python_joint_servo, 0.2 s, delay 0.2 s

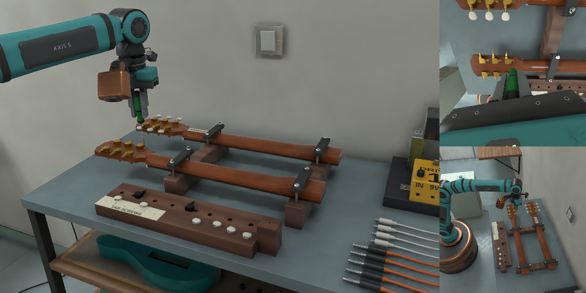R joints 18 15 71 0 93 150, 770 -236 192, 0 0 -100, 19 -98 0, 20. Base. Camera -72 -845 555, 83 37 -42, 39 -92 -4
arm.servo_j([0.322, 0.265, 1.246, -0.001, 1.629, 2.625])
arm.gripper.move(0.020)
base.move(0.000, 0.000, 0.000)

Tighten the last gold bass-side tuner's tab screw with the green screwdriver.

arm.servo_j([0.323, 0.267, 1.233, 0.006, 1.641, 2.460])
arm.gripper.move(0.000)
